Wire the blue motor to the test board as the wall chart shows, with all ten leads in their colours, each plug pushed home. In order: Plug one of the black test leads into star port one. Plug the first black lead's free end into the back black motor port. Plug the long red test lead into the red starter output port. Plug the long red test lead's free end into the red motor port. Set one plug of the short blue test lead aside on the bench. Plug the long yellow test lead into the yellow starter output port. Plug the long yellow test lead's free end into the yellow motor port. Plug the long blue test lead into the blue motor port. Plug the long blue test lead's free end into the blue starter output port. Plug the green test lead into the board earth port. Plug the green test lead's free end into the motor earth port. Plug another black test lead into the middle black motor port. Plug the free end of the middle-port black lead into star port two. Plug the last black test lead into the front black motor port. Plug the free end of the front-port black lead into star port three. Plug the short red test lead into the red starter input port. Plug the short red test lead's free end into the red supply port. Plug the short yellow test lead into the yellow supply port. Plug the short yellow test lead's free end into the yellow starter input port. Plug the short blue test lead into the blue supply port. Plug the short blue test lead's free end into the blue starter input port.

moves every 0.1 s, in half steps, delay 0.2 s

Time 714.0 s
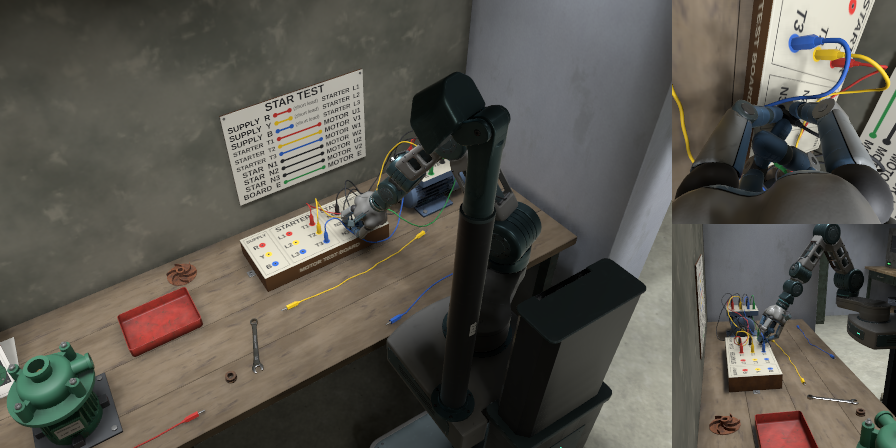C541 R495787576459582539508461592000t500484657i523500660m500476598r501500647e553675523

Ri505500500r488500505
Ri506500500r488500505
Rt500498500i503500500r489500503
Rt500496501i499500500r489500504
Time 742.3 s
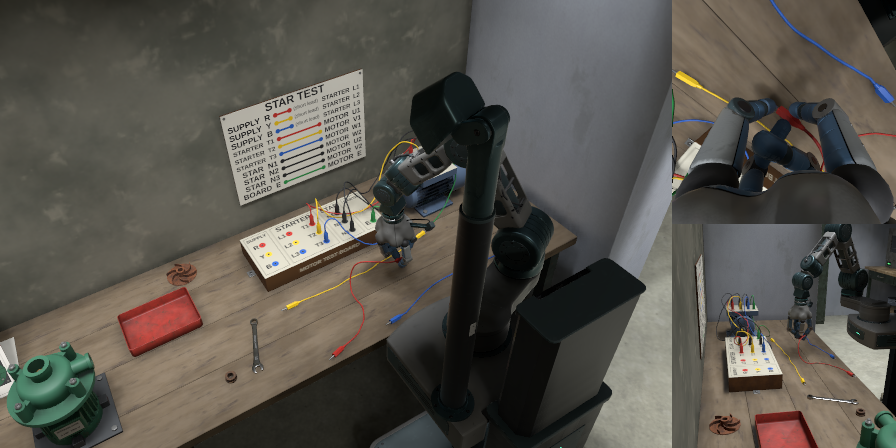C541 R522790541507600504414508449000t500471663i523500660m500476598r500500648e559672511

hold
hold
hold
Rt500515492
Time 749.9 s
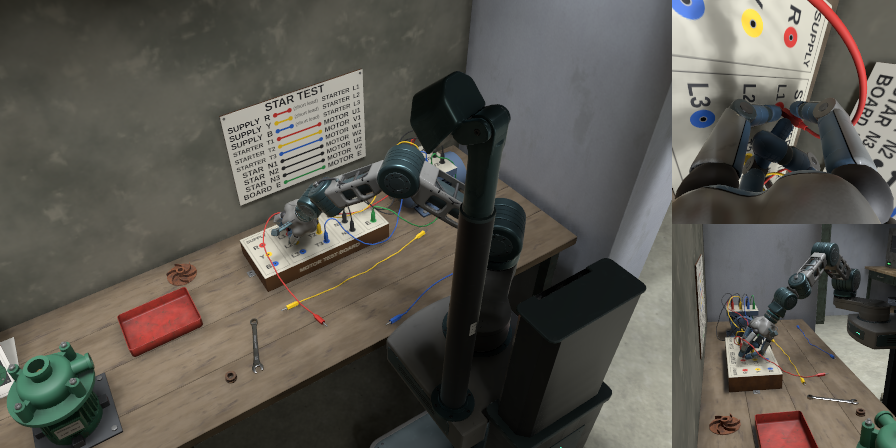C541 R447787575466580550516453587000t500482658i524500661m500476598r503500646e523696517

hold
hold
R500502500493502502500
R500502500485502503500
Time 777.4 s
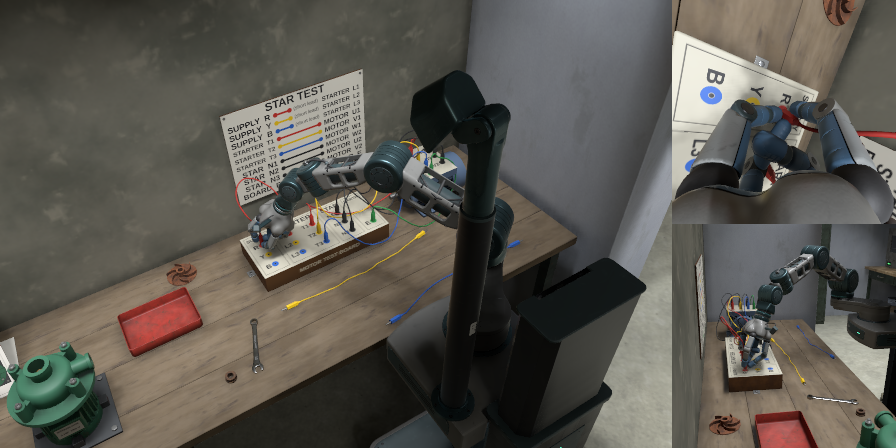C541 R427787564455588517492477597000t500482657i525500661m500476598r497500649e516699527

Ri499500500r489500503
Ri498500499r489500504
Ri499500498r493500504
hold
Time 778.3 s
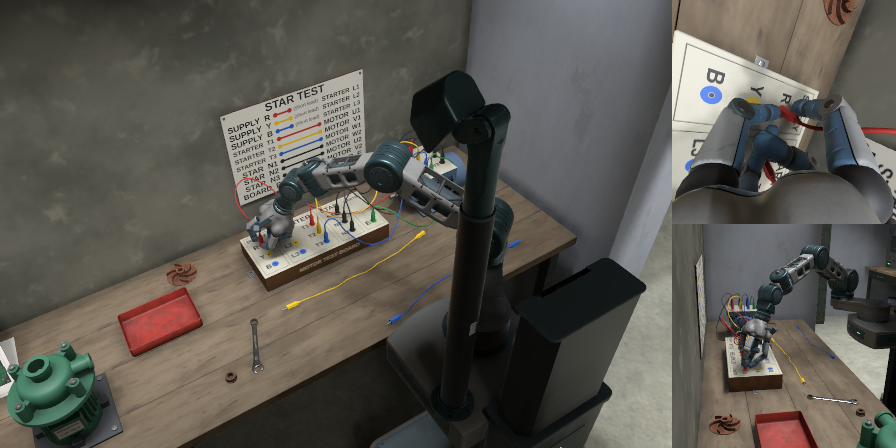C541 R427787564455588517492477597000t500480658i528500659m500476598r477500657e516699527

R488488493516506472500
R488486495517506473500i500500499
R491486498517508473500
R490488494519508471500r500500501
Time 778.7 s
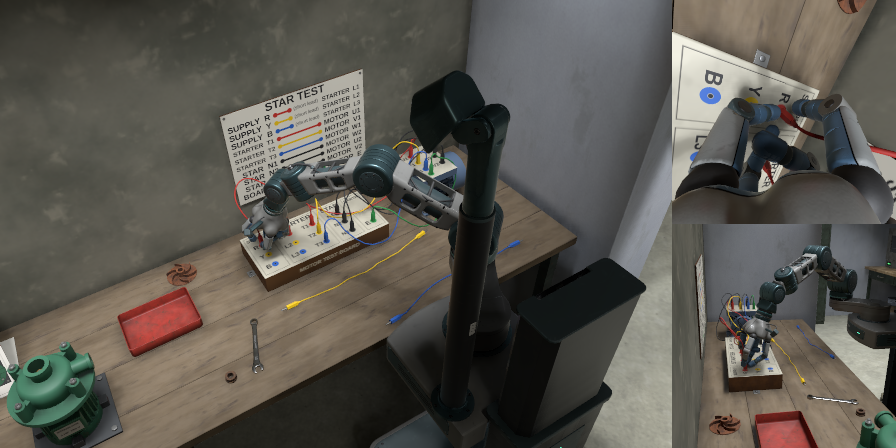C541 R426785564469592526491470595000t500480658i528500659m500476598r478500657e510698523

R488490493519508471500
R490488494517506473500
R495492496511504483500
hold
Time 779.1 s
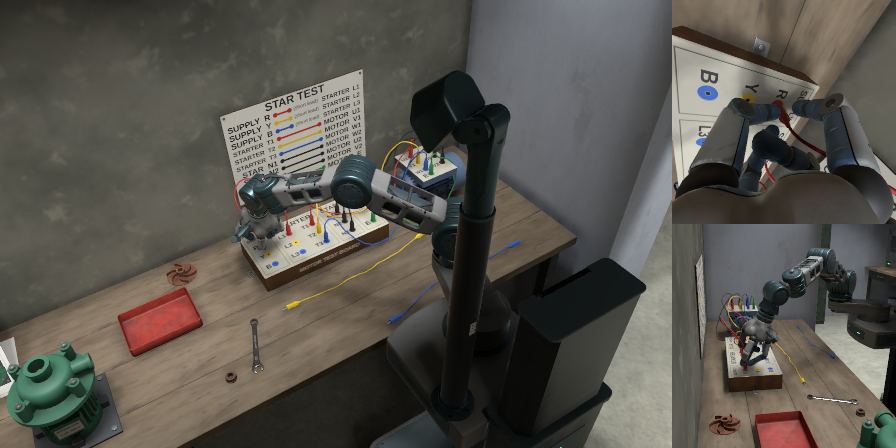C541 R424782564489592538489461591000t500480658i528500658m500476598r477500658e496700516

R502498501
hold
R498500499501500498500i493500501r507500500
Ri485500494r516500492
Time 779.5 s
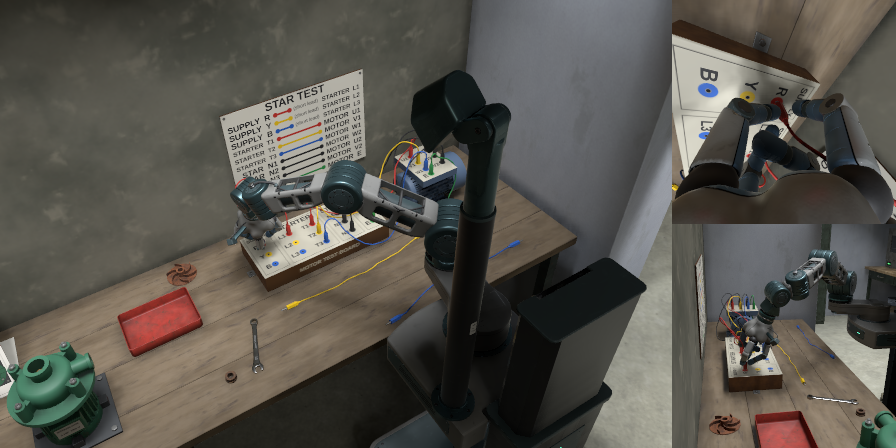C541 R424782564493591541488458590000t500480658i528500658m500476598r477500658e490701513

Ri484500493r516500492
Ri484500492r516500491
Ri486500493r514500491
Ri486500492r514500490
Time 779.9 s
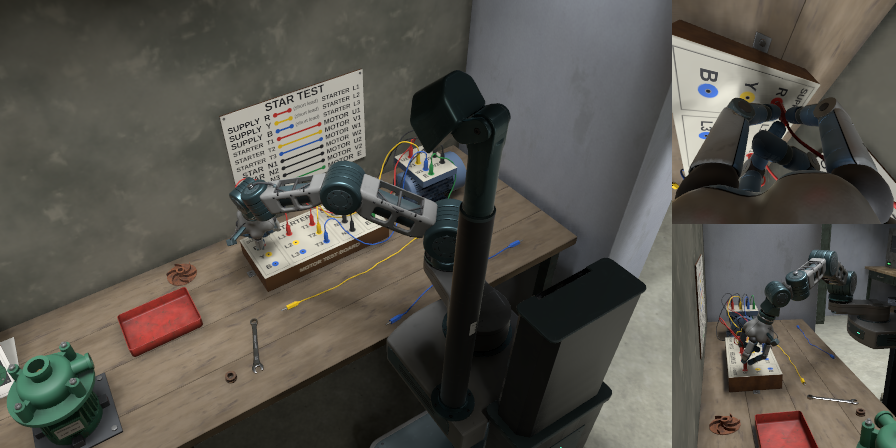C541 R424782564494591542488458590000t500480658i514500653m500476598r492500652e490701513

Ri485500491r514500490
hold
Ri487500492
hold
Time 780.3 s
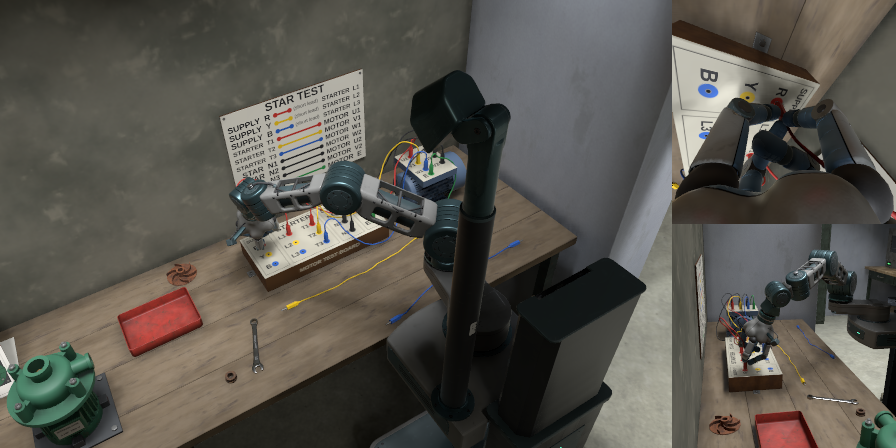C541 R424782564494591542488458590000t500480658i511500652m500476598r494500651e490701513

hold
R500506500
R500514500
R500518500
R500524500
R500530500
R501534498
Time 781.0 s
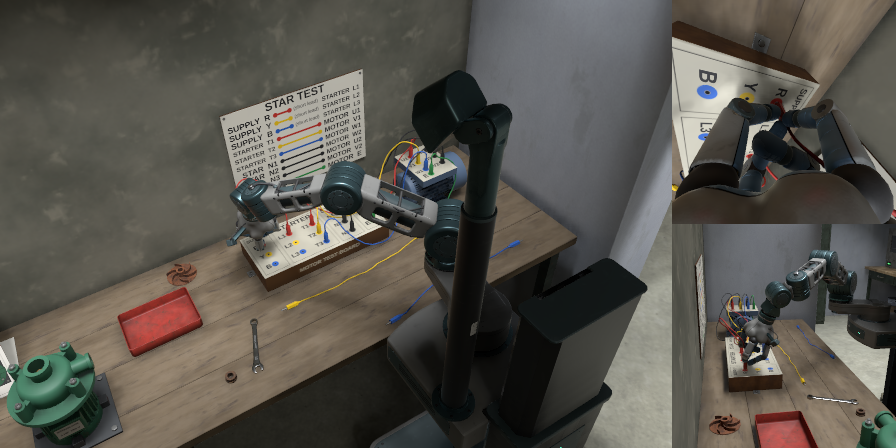C541 R424782564493590542488457590000t500480658i510500651m500476598r494500650e490702513

R503538500
R503542500
R502544501
R500542500
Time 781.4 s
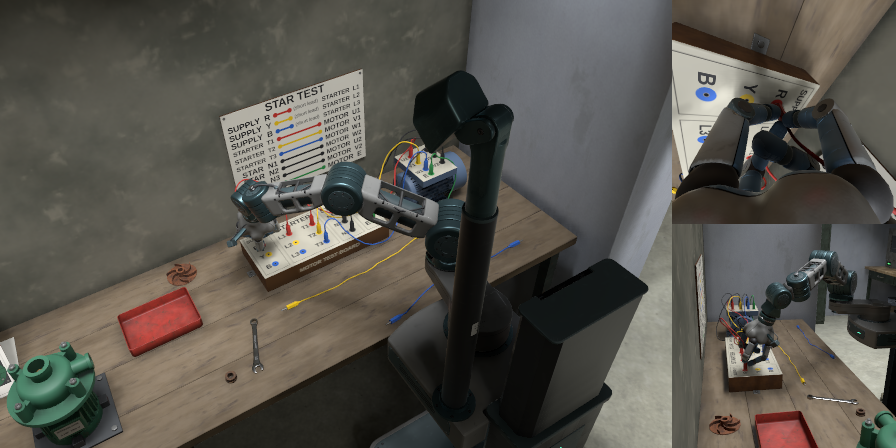C541 R424783564493590542489457590000t500480658i510500650m500476598r494500649e490702513

R501538498
R501536498t500499500
R501530498
R501524498
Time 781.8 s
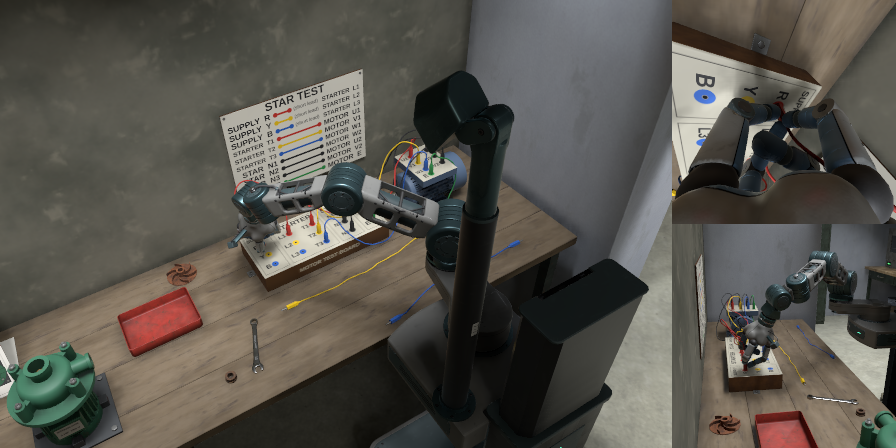C541 R424784564492590542489457590000t500480658i510500650m500476598r493500649e490703513

R501518498
R500512497
R500512497
hold
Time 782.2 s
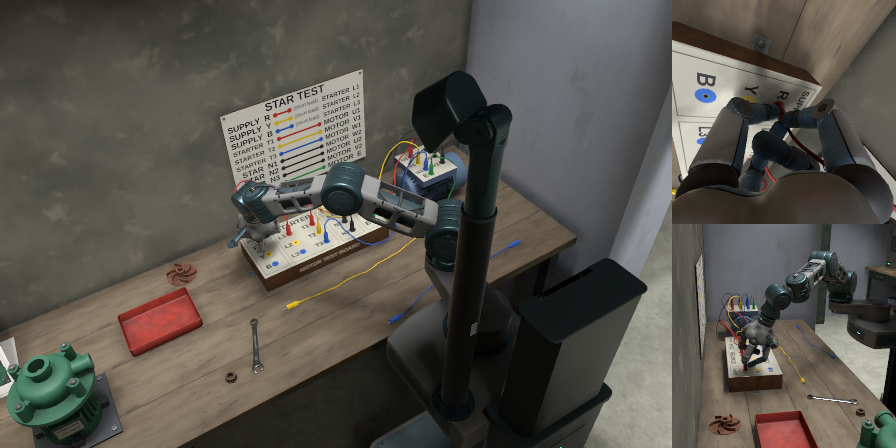C541 R424784564493590542488457590000t500479658i510500650m500476598r494500649e490702513

hold
Rt500486500i507500499r491500502
Rr493500500
Ri507500499r493500500
Ri507500499r492500501
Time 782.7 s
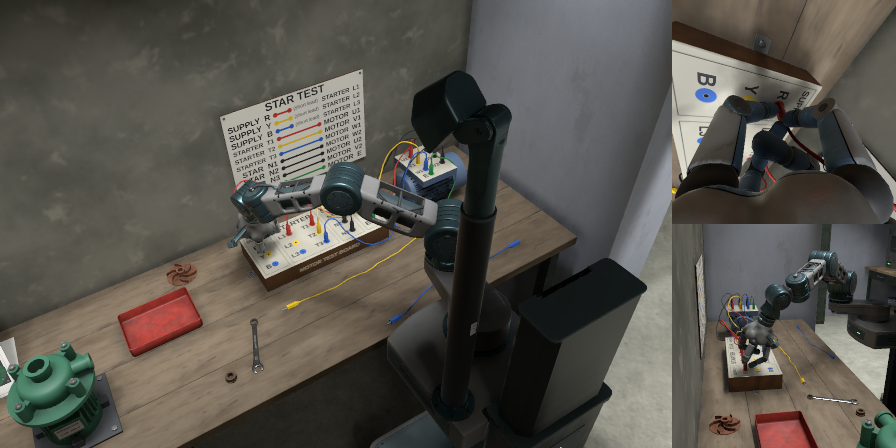C541 R424784564494591542488458590000t500472658i513500650m500476598r491500649e490702513

Ri508500502r489500503
Ri504500504r489500505
Ri496500502r498500503
Ri493500501r504500502
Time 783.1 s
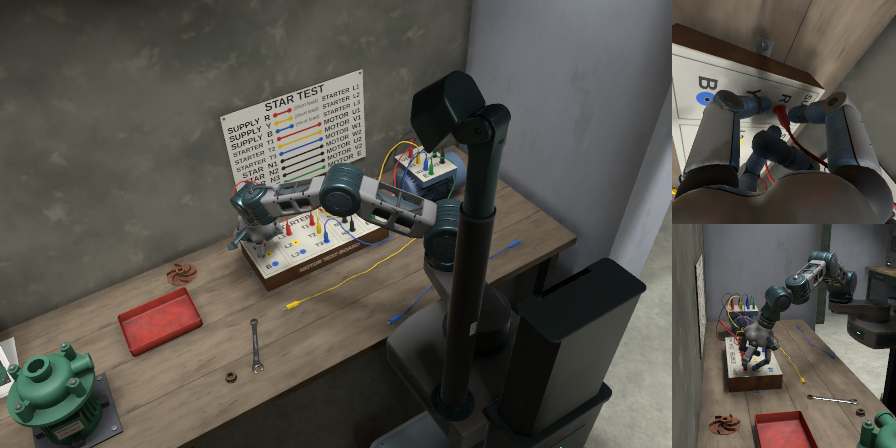C541 R424785563494591542487458590000t500466658i522500650m500476598r480500652e489703513

Ri495500501r505500501
Ri498500502r502500502
Ri501500503r499500503
Ri502500503
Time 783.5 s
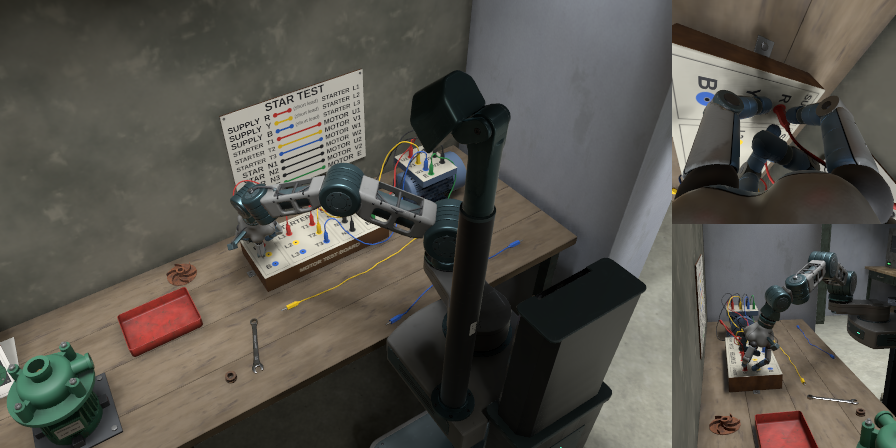C541 R424785563494591542487458590000t500466658i517500653m500476598r481500655e489703513

R500498500500502500500i503500503
R500486500497508503500
R500472497493514505500e506498502
R502454494489522509500
R502438491487530510500
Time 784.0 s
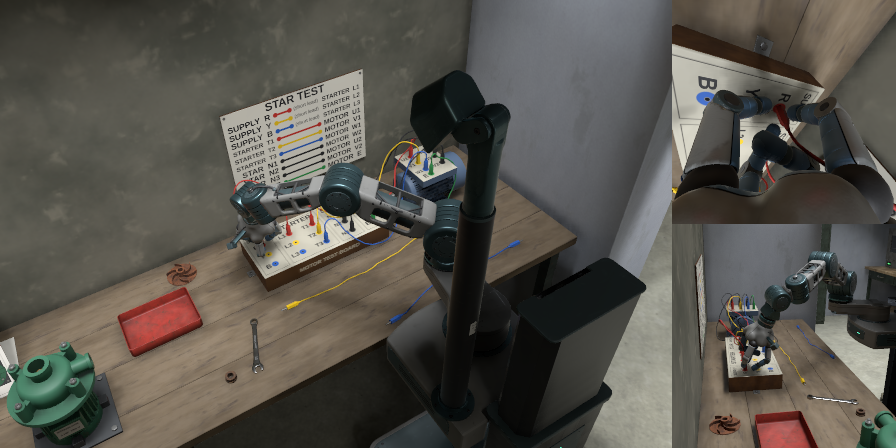C541 R424784563494591541490459590000t500465658i520500657m500476598r480500657e489703513

R502420488484534510500
R504418483484534510500
R516432472485534508500
R526456456486534507500
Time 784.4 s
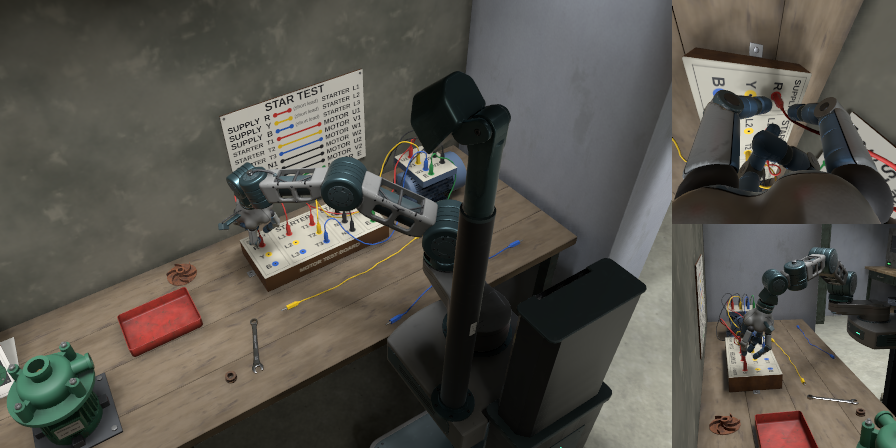C541 R424771561495594534511467594000t500465658i520500657m500476598r480500658e491698513

R537488437486536507500
R550512422485536506500e560506488
R556526414483534504500e567522485
R556528411483534504500
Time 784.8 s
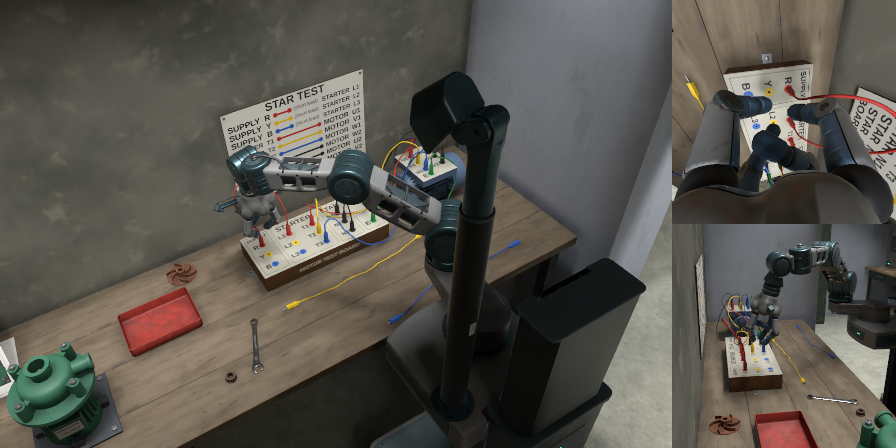C541 R429762552496597525537478590000t500465658i520500657m500476598r480500657e496693512

R555532413485536503500
R553534414485536503500
R550548422485536503500
R545562428486536501500e553580471
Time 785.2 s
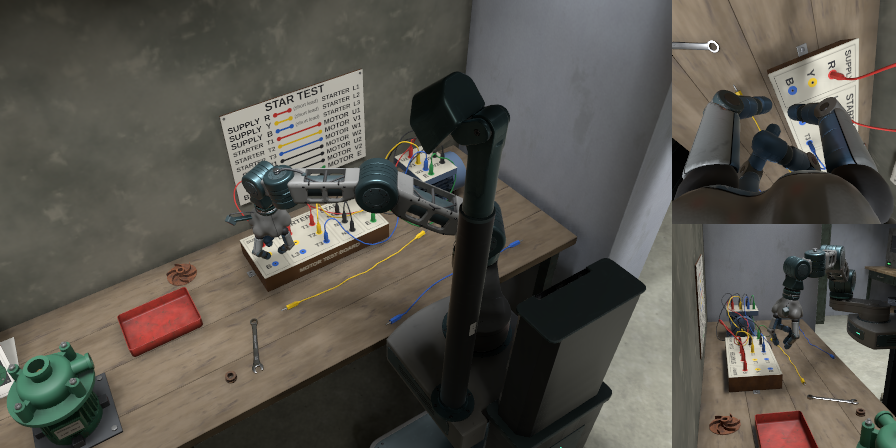C541 R441767533498599515560489579000t500465658i520500657m500476598r480500657e510698507

R540576437484536500500e540606476
R532582446484534500500e538618485
R526568462487526500500e533592499
R519548477493518499500e522554505
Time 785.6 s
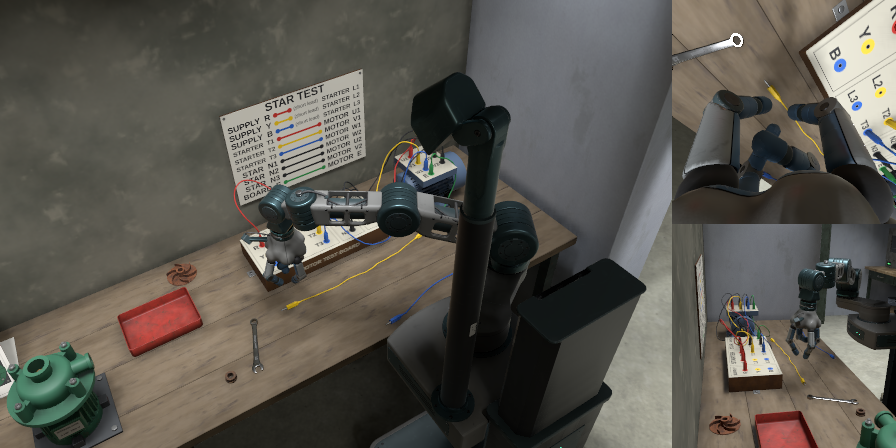C541 R451779518499600506579497561000t500465658i520500657m500476598r480500657e521713501

R509524489e512526507
R502510494497502500500e503512505
R500498500
hold
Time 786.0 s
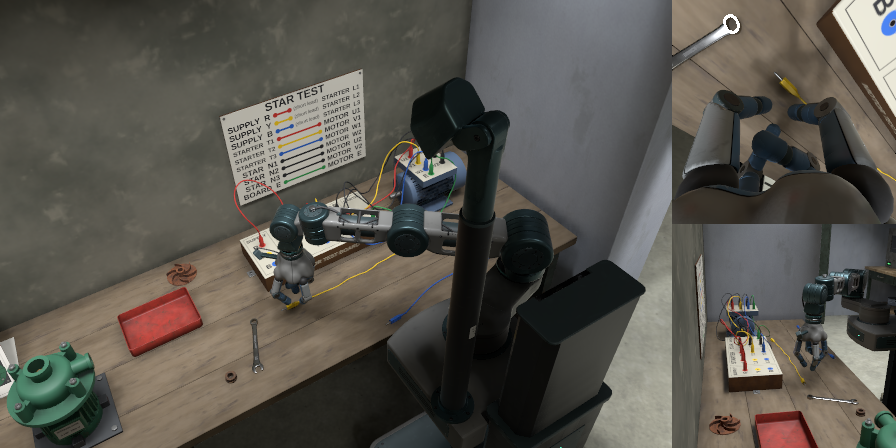C541 R455790512500600501587499549000t500465658i520500657m500476598r480500658e526725500

hold
hold
hold
hold
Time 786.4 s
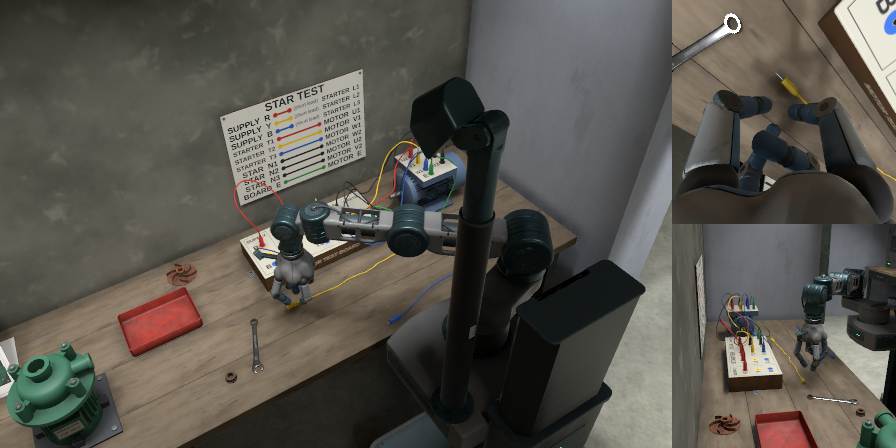C541 R455790512500600500587500549000t500465658i520500657m500476598r480500658e526726500

R489514509497500503500
R481530520495498506500
R477544528494498508500
R477550525495498509500e491500529
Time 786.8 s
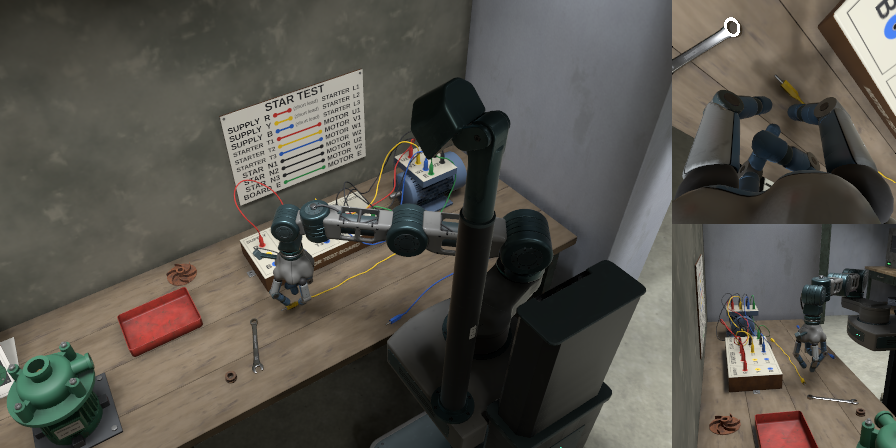C541 R453792513499600499587501549000t500465658i520500657m500476598r480500658e526726502

R484544516496500507500e494504516
R494530508
R499520502
R502516501
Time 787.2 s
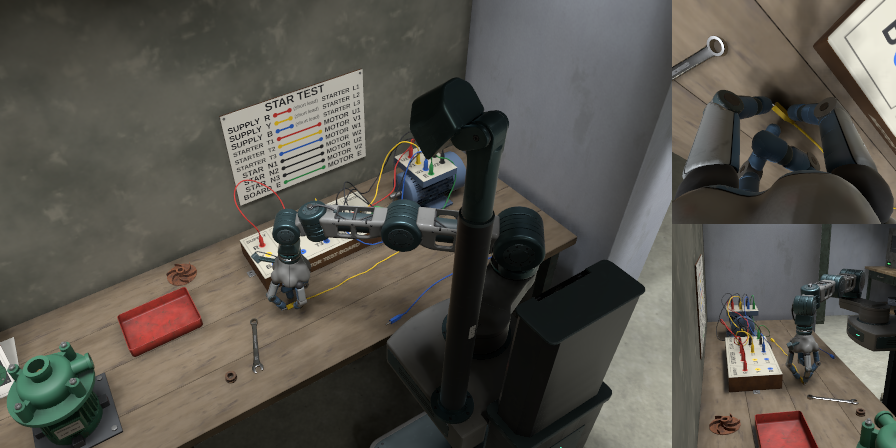C541 R449801517494600496586507550000t500465658i520500657m500476598r480500658e523728507

R500512500
R500510500
Rt500499500
Rt500498501
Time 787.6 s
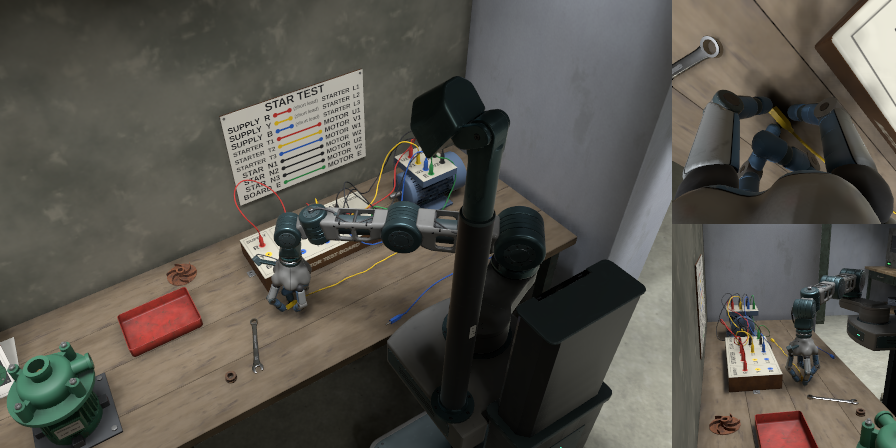C541 R449804517493600496586508550000t500466657i520500657m500476598r480500658e524730508

Rt500497501
Rt500496502
Rr501500500
hold
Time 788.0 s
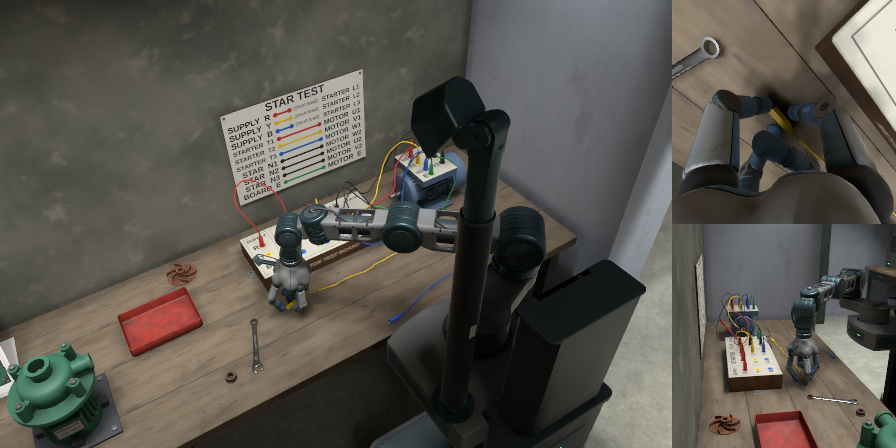C541 R449804517493600496586509550000t500465657i520500657m500476598r480500657e524730508

Rt500501500
R502502501t500503499
R503496503501498496500t500506498i500500501
R506496502t500507497
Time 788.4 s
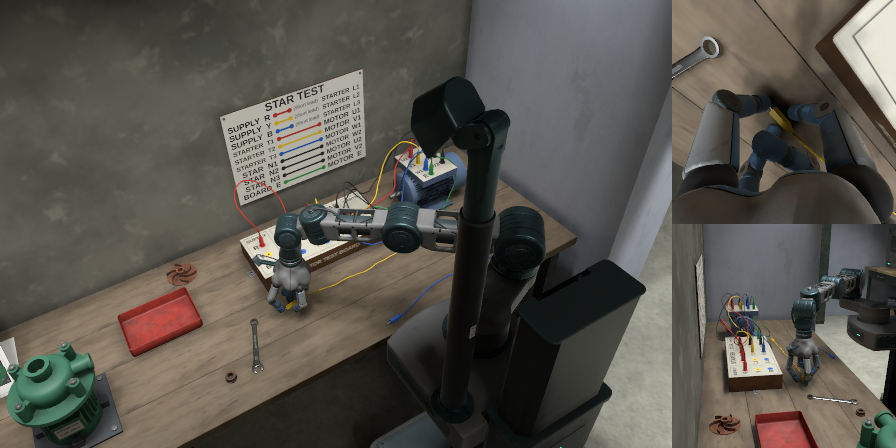C541 R449804517493600496586508550000t500463659i520500657m500476598r480500657e524730508

R504498501t500503498
R504504501t500498500
R502506501t500496501r499500500
Rt500495502i500500499
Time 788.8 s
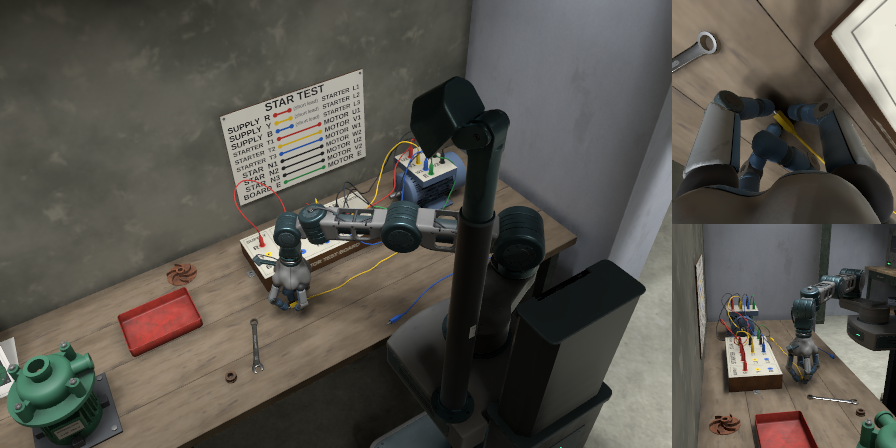C541 R450804517495600496586506551000t500469656i520500658m500476598r481500657e523729508

Rt500498501
R500500500i501500499
Rt500501500i501500500
hold
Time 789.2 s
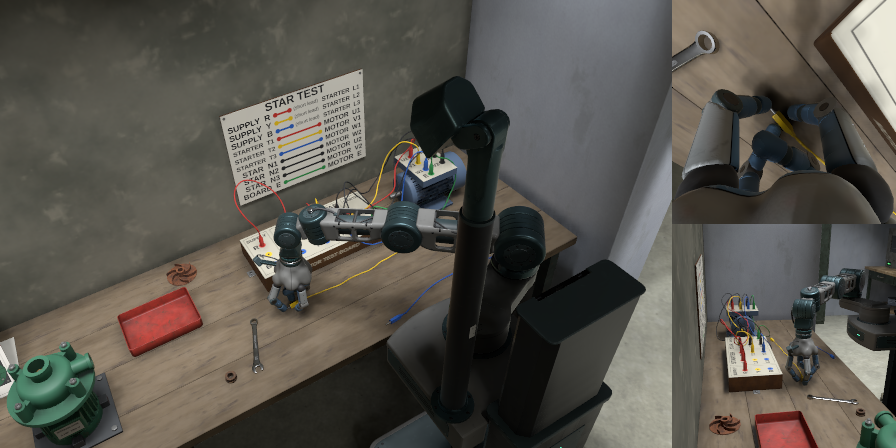C541 R450804517495600496586506551000t500464657i520500657m500476598r480500657e524730508

hold
hold
R500498500500500503500t500501500
hold
R498502499i499500500
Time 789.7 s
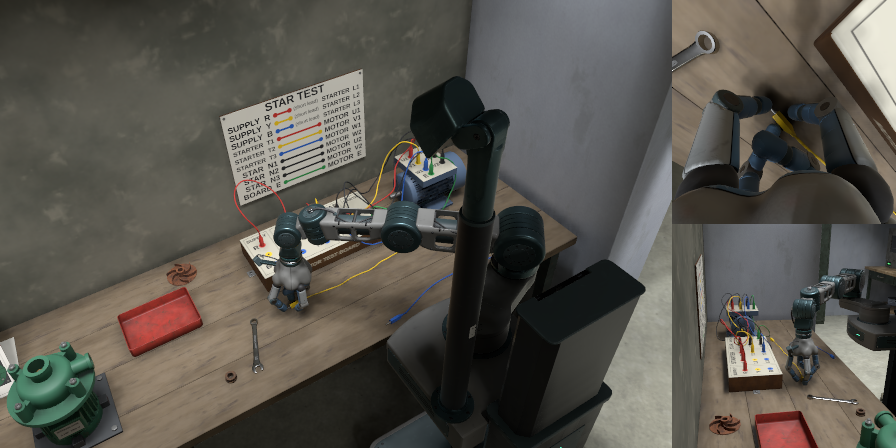C541 R450804517495600496586506551000t500465657i521500657m500476598r480500657e523729508

R498508499
Rt500499500
Ri500500501
R500506500500502500500r500500501
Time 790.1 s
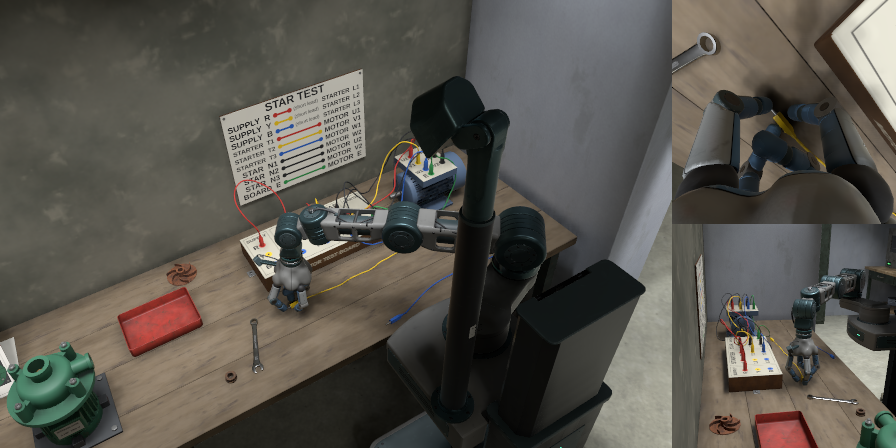C541 R450804517494600496586507551000t500466657i520500657m500476598r480500657e524730507

hold
R500506500500500500500i501500501
Ri502500501r499500501
hold
